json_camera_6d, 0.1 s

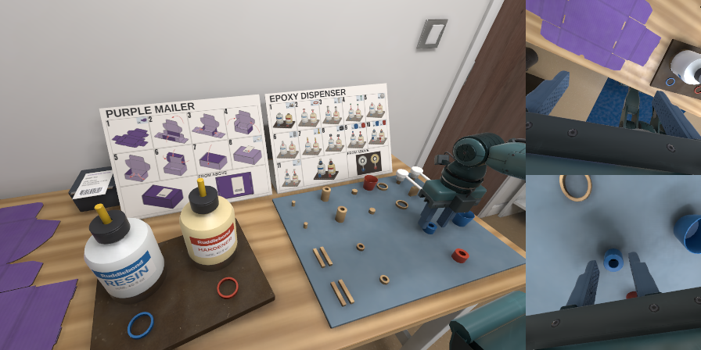R 425 118 591, 0 80 60, 100 -5 6, 40. L -542 -28 144, 0 81 59, 88 -28 38, 110. Base. Head -19 36. Camera 486, 0 -80 -59
{"right": {"position": [0.425, 0.118, 0.591], "rotation": [-0.080, -0.593, 0.801, 0.997, -0.050, 0.062], "gripper": 0.040}, "left": {"position": [-0.542, -0.028, 0.144], "rotation": [-0.472, -0.521, 0.711, 0.882, -0.280, 0.380], "gripper": 0.110}, "base": [0.000, 0.000, 0.000], "head": [-0.328, 0.637]}

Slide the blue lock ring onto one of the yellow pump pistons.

{"right": {"position": [0.425, 0.123, 0.595], "rotation": [-0.079, -0.595, 0.800, 0.997, -0.049, 0.062], "gripper": 0.040}, "left": {"position": [-0.542, -0.028, 0.144], "rotation": [-0.472, -0.521, 0.711, 0.882, -0.280, 0.380], "gripper": 0.110}, "base": [0.000, 0.000, 0.000], "head": [-0.326, 0.636]}
